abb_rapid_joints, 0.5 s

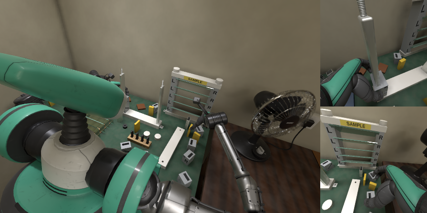R joints 128 93 -99 126 78 -61 66, 516 -304 195, 16 42 -90, 94 -34 0, 69, tips 15 5 125, 24 89 126, 7 89 126, -10 40 66, -21 39 60. L joints 69 61 -46 104 75 -59 44, 608 198 127, -1 -48 -88, -100 2 0, 66, tips 15 -6 125, 24 -86 126, 7 -87 125, -10 -39 63, -21 -39 57. Torso joints 141. Base. Camera -83 -297 721, 75 25 -62, 39 -92 10
T_ROB_R: MoveAbsJ [127.6,93.4,-98.8,126.0,78.5,-60.6,65.5], vmax, fine, tool0;
T_ROB_R: g_MoveTo 68.9;
T_ROB_R: Set_thumb [15.0,4.7,124.8];
T_ROB_R: Set_index [24.2,88.6,125.6];
T_ROB_R: Set_middle [6.5,88.5,125.6];
T_ROB_R: Set_ring [-9.8,40.2,65.8];
T_ROB_R: Set_little [-21.4,39.0,59.6];
T_ROB_L: MoveAbsJ [69.2,61.0,-46.0,104.4,74.9,-59.0,44.0], vmax, fine, tool0;
T_ROB_L: g_MoveTo 66.0;
T_ROB_L: Set_thumb [15.3,-5.6,124.5];
T_ROB_L: Set_index [24.2,-86.4,125.5];
T_ROB_L: Set_middle [6.7,-86.8,125.3];
T_ROB_L: Set_ring [-9.8,-39.4,63.0];
T_ROB_L: Set_little [-21.5,-38.6,56.6];
Set_torso [140.6];
Set_base [0.0,0.0,0.0];

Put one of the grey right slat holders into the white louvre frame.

T_ROB_R: MoveAbsJ [123.5,115.8,-107.2,132.6,82.1,-44.8,52.6], vmax, fine, tool0;
T_ROB_R: g_MoveTo 69.0;
T_ROB_R: Set_thumb [15.1,4.4,124.7];
T_ROB_R: Set_index [24.1,88.8,125.6];
T_ROB_R: Set_middle [6.5,88.7,125.6];
T_ROB_R: Set_little [-20.7,39.1,59.1];
T_ROB_L: MoveAbsJ [70.1,69.6,-40.0,106.3,85.5,-63.3,38.8], vmax, fine, tool0;
T_ROB_L: g_MoveTo 65.1;
T_ROB_L: Set_thumb [15.3,-6.8,124.5];
T_ROB_L: Set_index [24.2,-86.6,125.5];
T_ROB_L: Set_middle [6.7,-87.1,125.4];
T_ROB_L: Set_ring [-9.8,-40.4,65.9];
T_ROB_L: Set_little [-21.1,-39.1,59.4];
